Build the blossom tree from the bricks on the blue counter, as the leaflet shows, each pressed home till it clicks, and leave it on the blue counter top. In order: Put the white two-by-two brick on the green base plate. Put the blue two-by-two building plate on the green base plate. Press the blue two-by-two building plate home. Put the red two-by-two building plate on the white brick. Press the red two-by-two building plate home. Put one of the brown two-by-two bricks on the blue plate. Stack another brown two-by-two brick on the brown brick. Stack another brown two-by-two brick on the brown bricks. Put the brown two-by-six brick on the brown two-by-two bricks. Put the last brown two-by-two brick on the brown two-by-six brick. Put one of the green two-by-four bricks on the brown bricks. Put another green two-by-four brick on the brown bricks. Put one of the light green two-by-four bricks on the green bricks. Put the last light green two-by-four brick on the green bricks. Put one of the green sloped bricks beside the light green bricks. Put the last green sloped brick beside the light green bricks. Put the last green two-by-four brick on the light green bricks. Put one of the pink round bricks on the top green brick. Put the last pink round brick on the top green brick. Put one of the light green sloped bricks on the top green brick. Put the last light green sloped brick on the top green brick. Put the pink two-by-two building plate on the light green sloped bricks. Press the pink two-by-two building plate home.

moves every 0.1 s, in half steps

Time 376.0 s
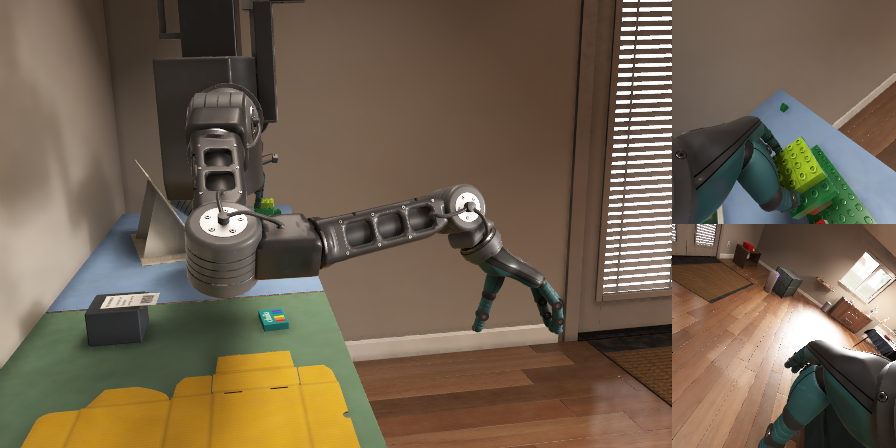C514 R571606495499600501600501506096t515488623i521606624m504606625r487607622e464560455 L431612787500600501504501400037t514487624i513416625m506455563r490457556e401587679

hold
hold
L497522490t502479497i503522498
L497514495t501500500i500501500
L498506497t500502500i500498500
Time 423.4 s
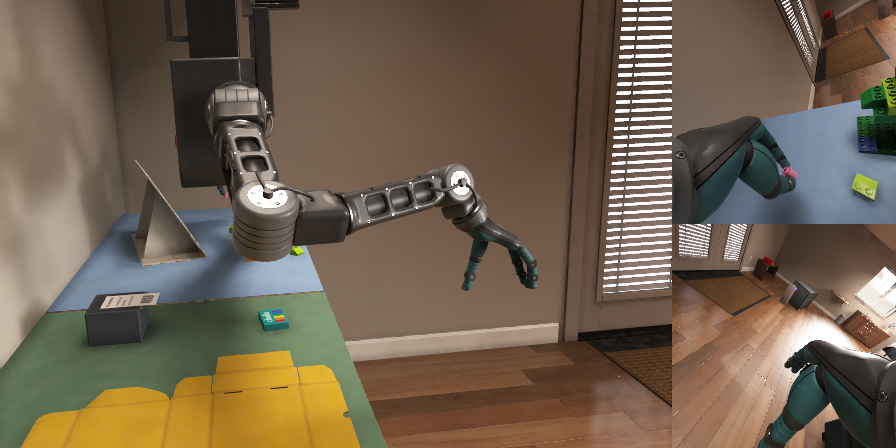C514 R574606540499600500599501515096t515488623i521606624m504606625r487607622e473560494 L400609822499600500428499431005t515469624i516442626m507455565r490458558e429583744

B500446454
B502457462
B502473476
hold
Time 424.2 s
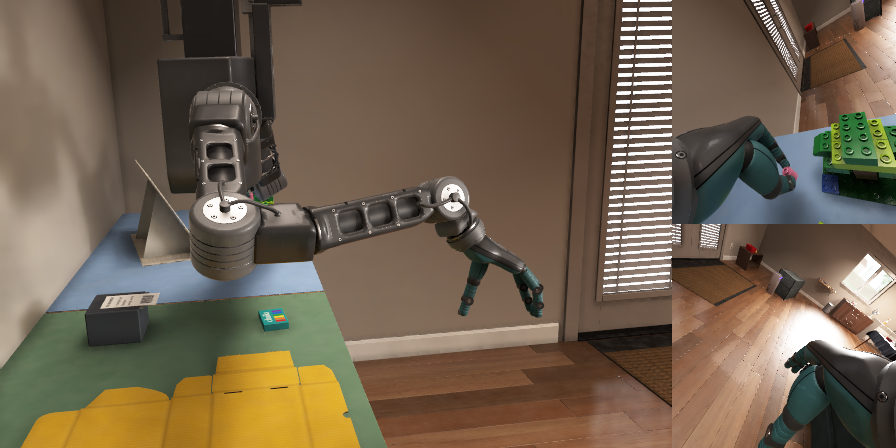C514 R568606512499600500600501506096t515488623i521606624m504606625r487607622e462560472 L421609810499600500422499437005t515469624i516442626m507455565r490458558e445583725

hold
hold
hold
hold
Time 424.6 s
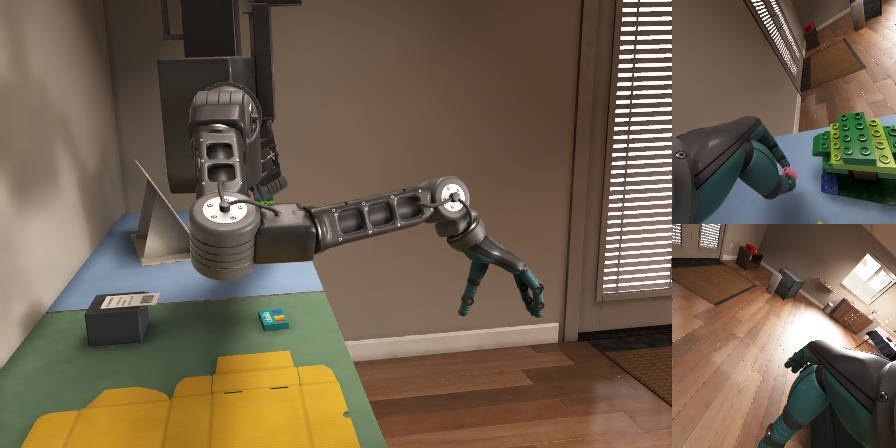C514 R568606512499600500600501506096t515488623i521606624m504606625r487607622e462560472 L421609810499600500422499437005t515469624i516442626m507455565r490458558e445583725

L516478504500504500500
L538454509502510499500t502493499m500500501
L580446519503518498500
L619458526501524497500
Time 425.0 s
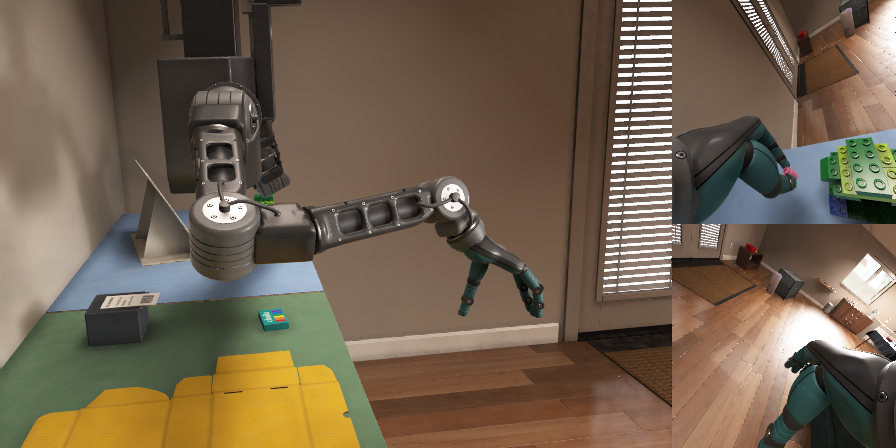C514 R568606512499600500600501506096t515488623i521606624m504606625r487607622e462560472 L431601812500600501417501444005t516469625i516442626m507455565r490458558e448581727

L641470529501528497500
L636476523502532496500
L582476488503532493500
L520476453503532493500
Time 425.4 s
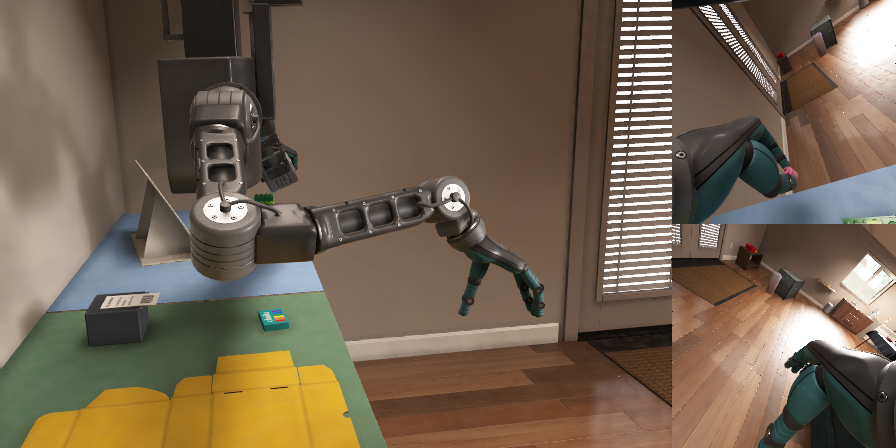C514 R568606512499600500600501506096t515488623i521606624m504606625r487607622e462560472 L453595813502600502407503463005t516469625i516442626m507455565r490458558e454578729

L472484442502524496500
L453494454501518497500e437528482
L448496464499514498500e398530478
L444496466499512498500e387526475
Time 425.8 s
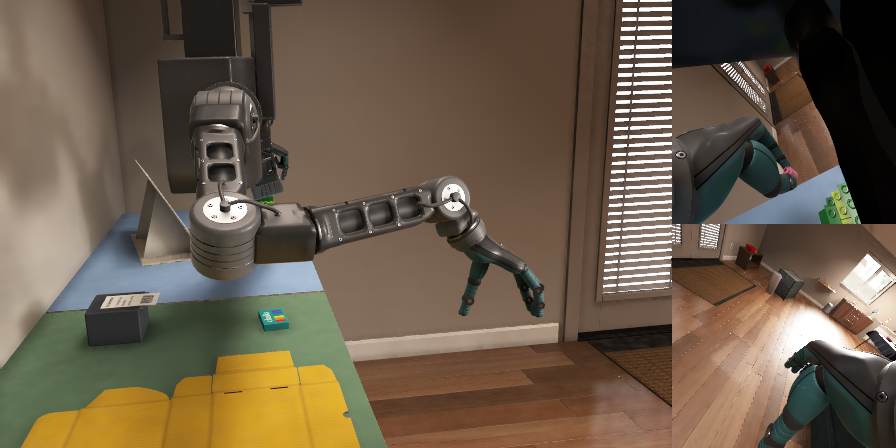C514 R568606512499600500600501506096t515488623i521606624m504606625r487607622e462560472 L446594805504600503403504475005t516469625i516442626m507455565r490458558e444583725

L441496465500512496500e397516473
R503500501 L427502453500516496500e387512464
L412510444501518497500e380508453
L431524455499512498500e404506453
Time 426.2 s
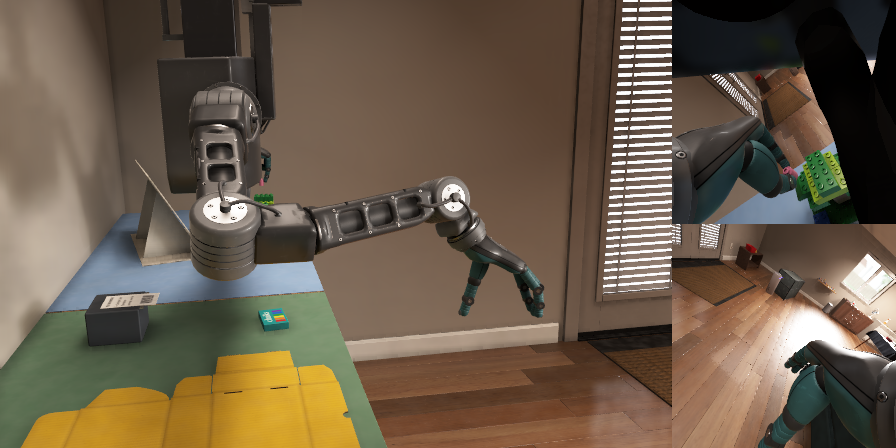C514 R568606512499600500600501506096t515488623i521606624m504606625r487607622e462560472 L432594796506600503401506485005t516469625i516442626m507455565r490458558e421586718

L465534477499506498500e441502465
L494526494e473500483
hold
hold
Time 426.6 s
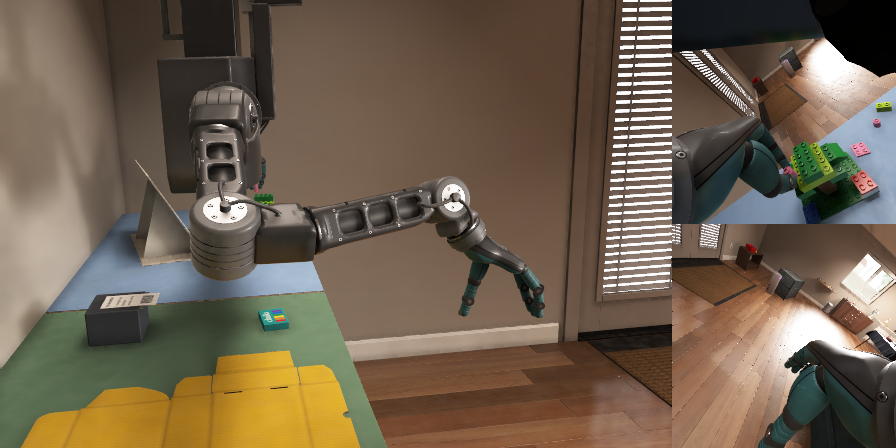C514 R568606512499600500600501506096t515488623i521606624m504606625r487607622e462560472 L428599793507600502401507488005t516469625i516442626m507455565r490458558e414587713

hold
Lt499493498
hold
hold
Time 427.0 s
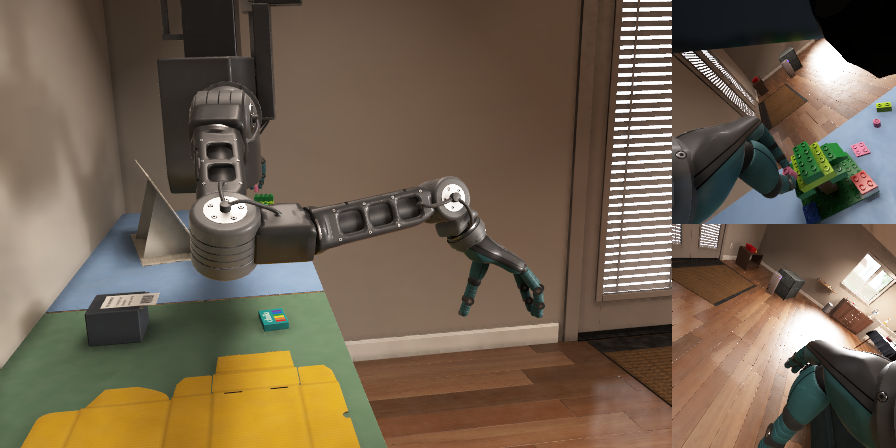C514 R568606512499600500600501506096t515488623i521606624m504606625r487607622e462560472 L428598793507600502401507487005t515469625i516442626m507455565r490458558e414587713

hold
hold
L498500501
hold
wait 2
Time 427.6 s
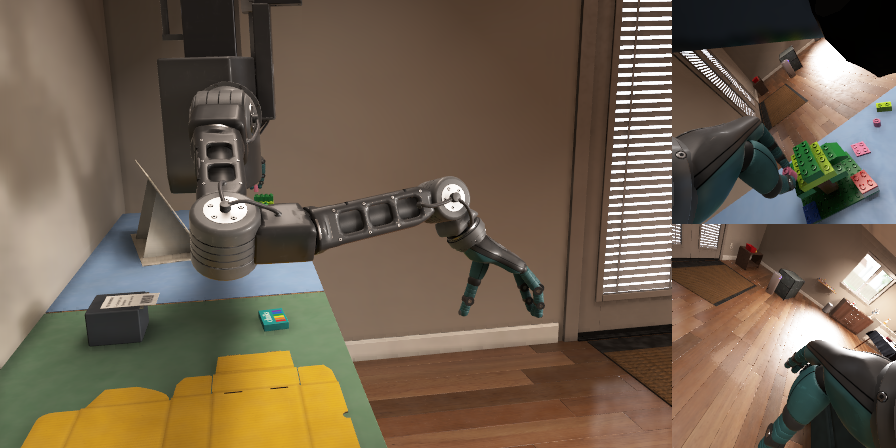C514 R568606512499600500600501506096t515488623i521606624m504606625r487607622e462560472 L428598793507600502401507487005t515469625i516442626m507455565r490458558e414587713

L499502503497502499500t502489497i502511496
L499506505496502498500t502486496i502513495m500500499r500500499e487490506
L499508505496500498500t502485496i502514495m500500498e481492500
L498512501e480496494
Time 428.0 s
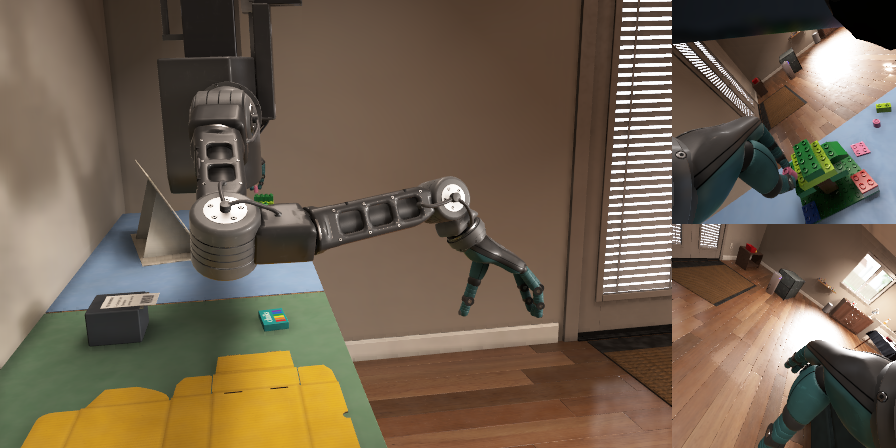C514 R568606512499600500600501506096t515488623i521606624m504606625r487607622e462560472 L427600794508600500401508488004t515468625i516443626m507455564r490458557e412585713

L499520498r500499499e485500490
L502524499e486500488
L501520497e486500488
L502514496e487500489
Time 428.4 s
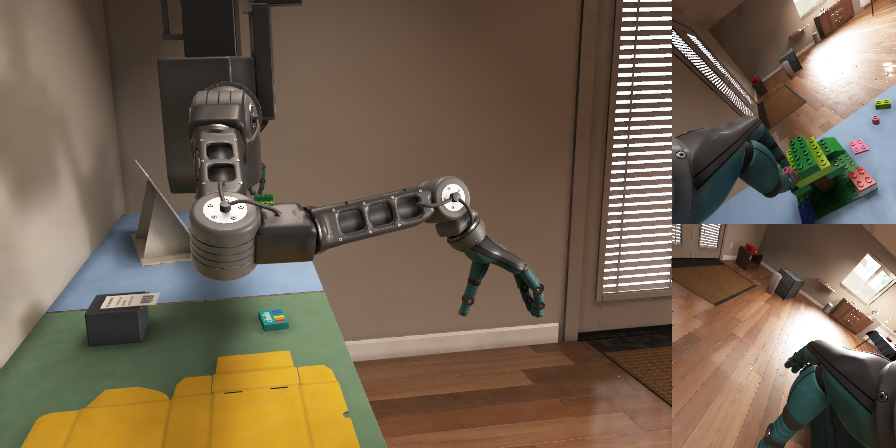C514 R568606512499600500600501506096t515488623i521606624m504606625r487607622e462560472 L428604793508600500401508488004t515468625i516443626m507455564r490457556e409585711

L505510497e485500490
L505508497e486498492
hold
hold
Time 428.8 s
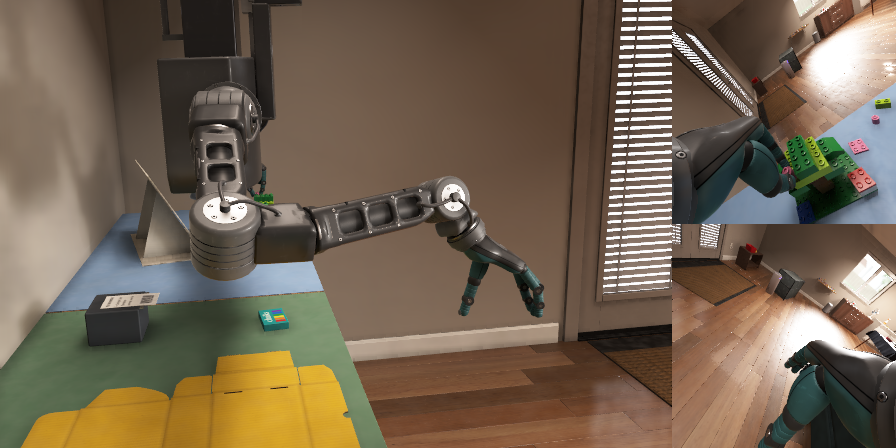C514 R568606512499600500600501506096t515488623i521606624m504606625r487607622e462560472 L428605793508600500401508488004t515468625i516443626m507455564r490457556e406585710

hold
hold
hold
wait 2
L501504497t502482494i503518493m500500499e493498497
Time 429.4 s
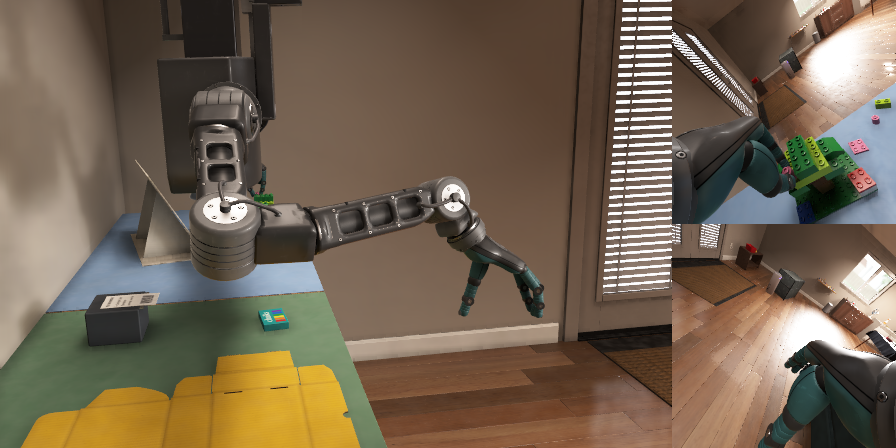C514 R568606512499600500600501506096t515488623i521606624m504606625r487607622e462560472 L428605793508600500401508488004t515468625i516443626m507455564r490457556e406585710

L501508497t503481494i504519493e487496494
L500510496e483494492
L500512496e484496493
Li499520492e484496493
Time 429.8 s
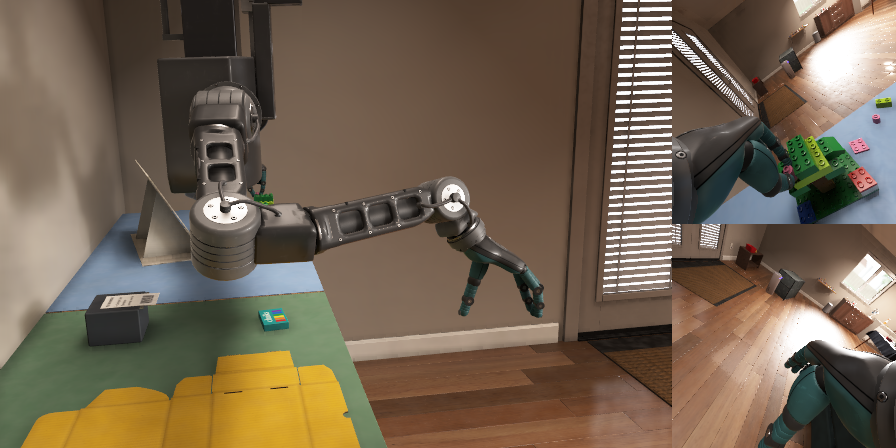C514 R568606513499600500600501506096t515488623i521606624m504606625r487607622e462560472 L428605793508600500401508488002t514466624i521443626m507455563r490457556e403584709

L499512494
Lt506483494e490496495
hold
hold
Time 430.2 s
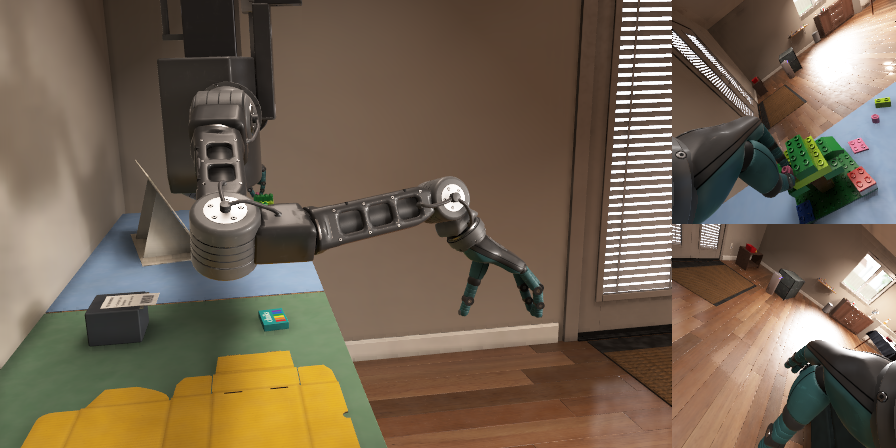C514 R568606513499600500600501506096t515488623i521606624m504606625r487607622e462560472 L428605793508600500401508488003t516467624i516442626m507455563r490457556e401583708

hold
L502506496
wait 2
L500500500t502483495i503518493
L498496501
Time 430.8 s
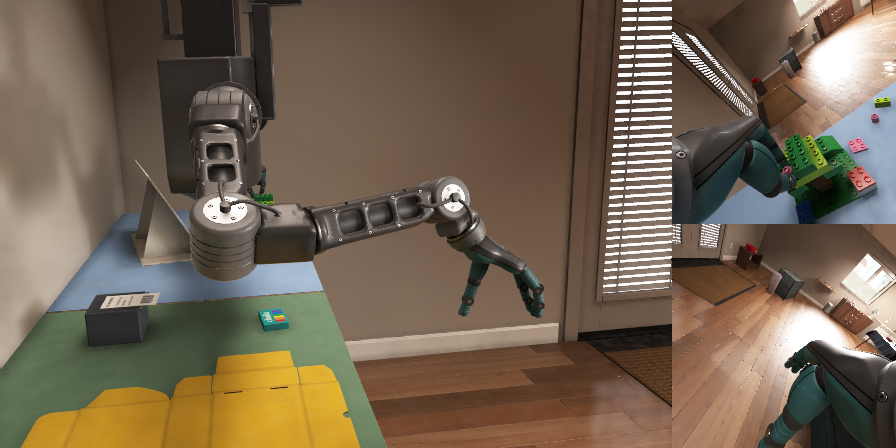C514 R568606512499600500600501506096t515488623i521606624m504606625r487607622e462560472 L428606793508600500401508488004t517467625i516442626m507455563r490457556e401583708

L498494501t502485495i503516493
L497492502i503516494
L499494503t501485495
L501500502i502515495
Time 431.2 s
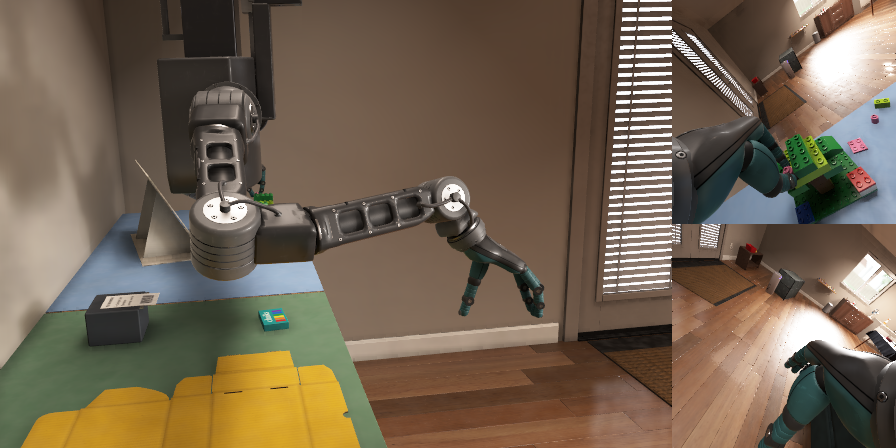C514 R568606512499600500600501506096t515488623i521606624m504606625r487607622e462560472 L428605793508600500401508488004t517468625i516442626m507455563r490457556e401582709

hold
L502502499t501486496
L503500498
L504500500t500486496
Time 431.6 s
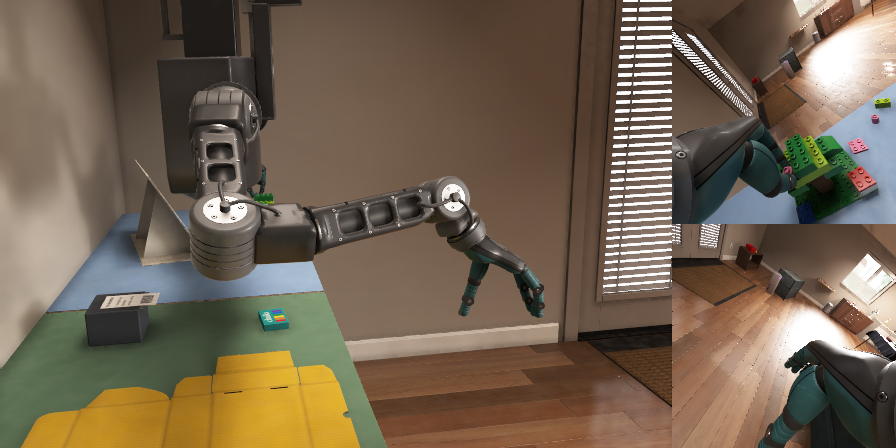C514 R568606512499600500600501506096t515488623i521606624m504606625r487607622e462560472 L428605793508600500401508487004t517468625i516443626m507455563r490457556e401582708

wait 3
L498498501
hold
hold
L500500500
hold
hold
L499502498t501481493i504519492
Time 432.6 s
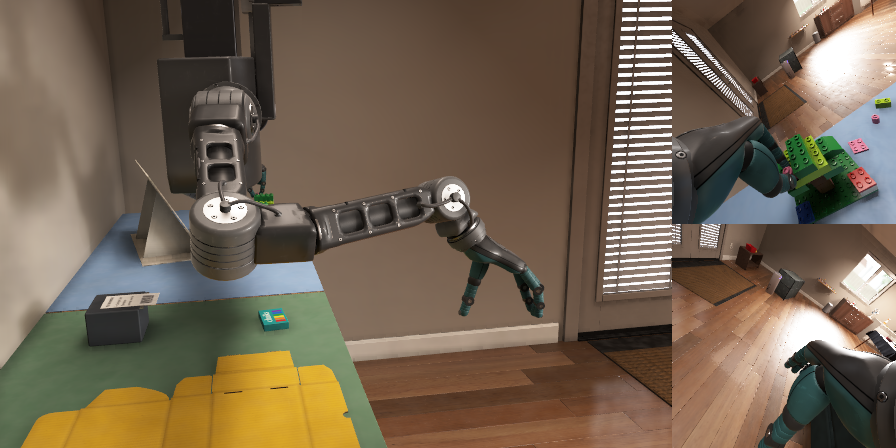C514 R568606512499600500600501506096t515488623i521606624m504606625r487607622e462560472 L428605793508600500401508487004t516468625i516443626m507455563r490457556e401582709

L501506497t501480493i504520491
L501508497
L501508497t502480493i499520491
L500508496
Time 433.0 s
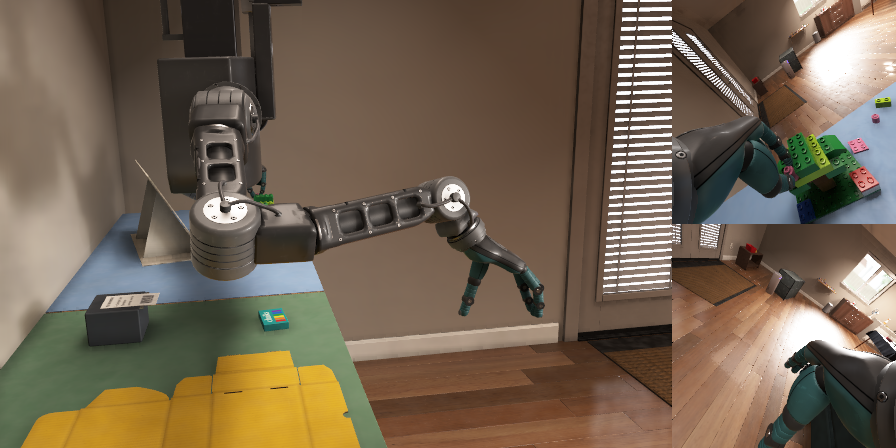C514 R568606512499600500600501506096t515488623i521606624m504606625r487607622e462560472 L428606793508600500401508487003t514467624i523444626m507455563r490457556e401583708

L500508496t505480493i497520491
hold
L499508498
Lt508479493i504519492
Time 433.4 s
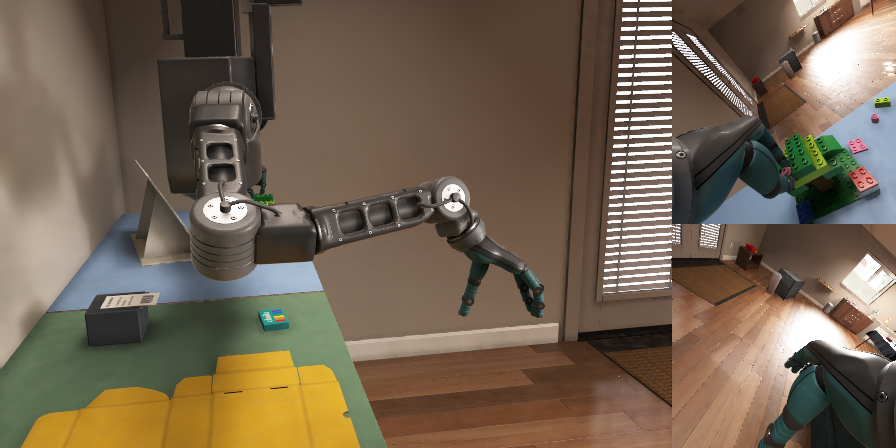C514 R568606512499600500600501506096t515488623i521606624m504606625r487607622e462560472 L428606793508600500401508488004t514468624i516444625m507455563r490457556e401583708

hold
hold
Lt503480493i497521490
hold
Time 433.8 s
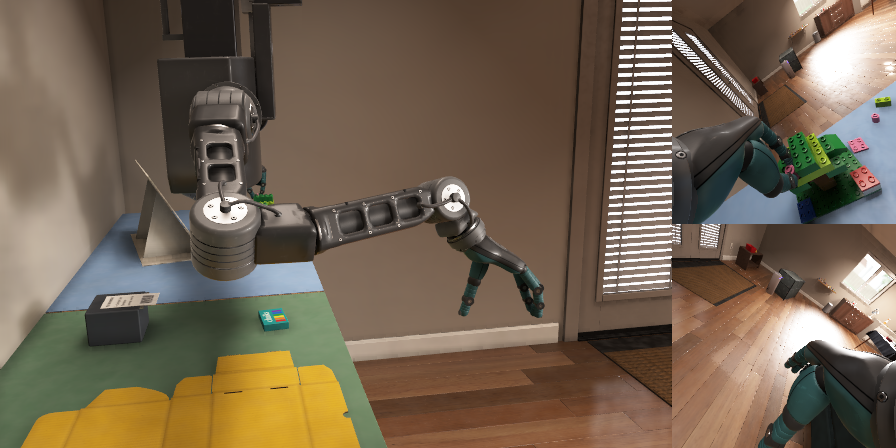C514 R568606512499600500600501506096t515488623i521606624m504606625r487607622e462560472 L428606793508600500401508487003t517468625i522444626m507455563r490457556e401583708

hold
Lt505479493i503518493
Lt502489497i501509497
L499506498t499500500i500501500
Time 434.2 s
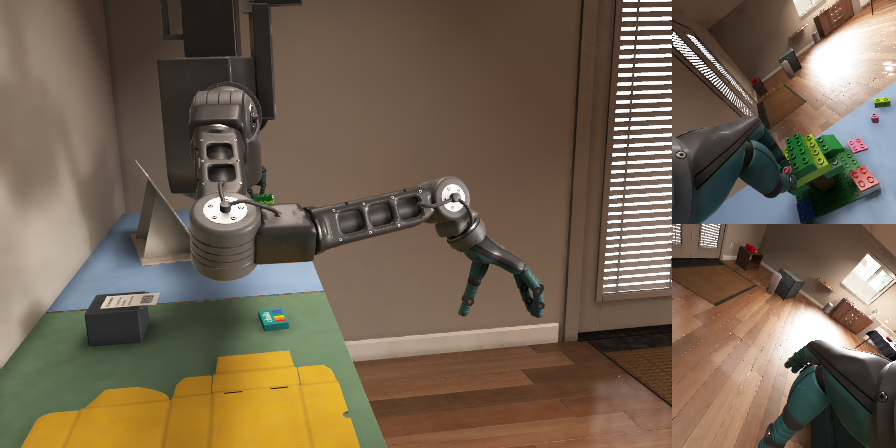C514 R568606512499600500600501506096t515488623i521606624m504606625r487607622e462560472 L428606793508600500401508488004t517468625i516443626m507455563r490457556e401583708

L500504500t500502500i500498500
L500502500t500504500i500497500
L499500503t500509500i499489499m500500502r500501502
L499496503t499508500i499489499m500503504r500502506
